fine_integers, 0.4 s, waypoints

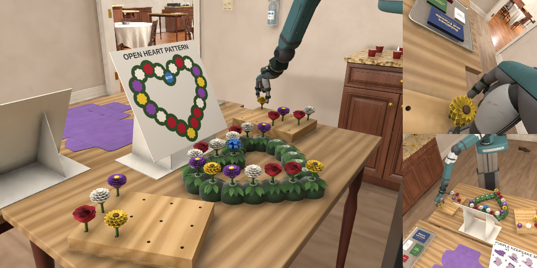R 368 -574 89, 0 0 -100, 45 -89 0, 35, tips 15 12 125, 15 82 126, 7 44 74. Camera 490 875 506, 9 -92 -38, -100 -9 -1
36752,-57375,8940,30542,7350,-38,3537,1502,1226,12468,1482,8163,12583,663,4362,7375

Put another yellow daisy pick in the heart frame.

36769,-57453,8815,30523,7329,-52,2605,1495,1795,12467,1483,7312,12585,664,4349,7360
